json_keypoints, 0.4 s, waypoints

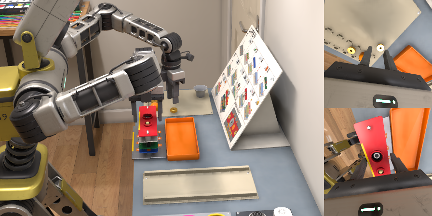R 349 83 86, -1 0 -100, 100 -5 -1, 68. L 449 271 54, 0 0 -100, 35 -94 0, 34. Base. Camera 306 -1413 912, 5 88 -47, 100 -8 -5
{"right": {"points": [349.4, 82.3, 205.5, 304.6, 85.2, 85.9, 392.5, 80.4, 85.2]}, "left": {"points": [448.5, 271.0, 173.5, 458.0, 245.5, 53.6, 439.5, 295.9, 53.4]}, "base": [0.0, 0.0, 0.000]}

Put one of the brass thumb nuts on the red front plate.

{"right": {"points": [347.9, 44.8, 230.7, 303.0, 47.7, 111.0, 391.0, 42.9, 110.4]}, "base": [-0.1, 0.0, 0.000]}
